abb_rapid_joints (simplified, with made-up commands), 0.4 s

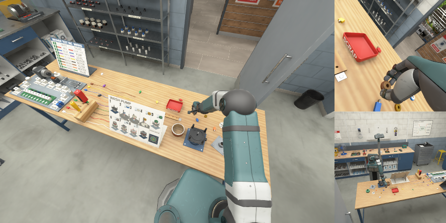R joints -34 59 93 -9 0, 569 356 98, -1 -1 -100, 83 55 -1, 20, tips 15 28 124, 24 62 125, 6 63 125. Torso joints 825. Base. Head 35 56. Camera -2 214 915, 46 32 -83, 57 -82 0
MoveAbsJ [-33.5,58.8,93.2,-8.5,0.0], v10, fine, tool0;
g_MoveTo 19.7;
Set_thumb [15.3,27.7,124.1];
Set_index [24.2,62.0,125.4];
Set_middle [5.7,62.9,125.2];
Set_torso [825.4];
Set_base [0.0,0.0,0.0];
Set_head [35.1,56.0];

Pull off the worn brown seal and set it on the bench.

MoveAbsJ [-33.7,73.9,74.1,-5.2,0.1], v300, fine, tool0;
g_MoveTo 4.7;
Set_thumb [16.4,37.6,121.4];
Set_index [23.0,56.2,123.6];
Set_middle [5.7,57.8,123.4];
Set_base [-0.1,0.0,0.0];
Set_head [35.0,55.9];
